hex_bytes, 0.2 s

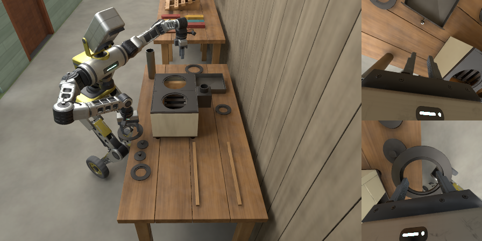R -285 1001 1004, 0 100 0, -98 0 -21, 71. L 1 809 1490, 0 100 -1, 25 -1 -97, 30. Base. Camera 1065, 0 68 73, 100 1 0

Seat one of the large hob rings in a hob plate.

80080080080080080052A800800800800800800BB181E800800
